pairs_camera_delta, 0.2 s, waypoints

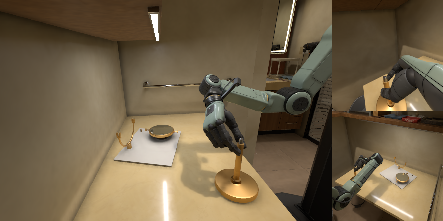R 221 110 498, 53 82 -22, -67 24 -70, 14, tips 19 33 149, 20 79 150, 8 53 90, -13 48 80. Base. Camera 426, -4 -94 -33

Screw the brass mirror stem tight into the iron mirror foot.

position x=+0 y=+2 z=+0 rotation rx=-5.8 ry=+6.3 rz=-6.7 grip=-8 thumb thumb_x=+0 thumb_y=+6 thumb_z=+0 index index_x=+0 index_y=-5 index_z=+0 middle middle_x=+0 middle_y=+0 middle_z=+0 ring ring_x=+0 ring_y=+0 ring_z=+0 | base forward=-1 left=+0 turn_left=+0.0
